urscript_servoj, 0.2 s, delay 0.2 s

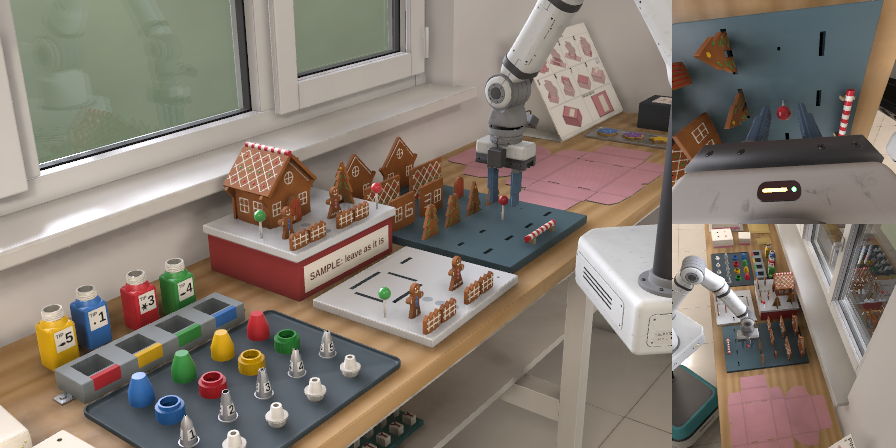R joints -38 28 121 0 31 83, 406 275 65, 0 0 -100, -70 -72 0, 38. Torso joints 459. Base. Camera -1150 702 639, 93 -5 -36, -7 -100 -4
servoj([-0.6716, 0.4814, 2.1187, -0.0002, 0.5428, 1.4427])
rq_move(168)
set_torso([0.459])
set_base([0.000, 0.000, 0.0000])

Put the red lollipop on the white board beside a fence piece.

servoj([-0.6719, 0.4838, 2.1182, -0.0001, 0.5406, 1.4429])
rq_move(214)
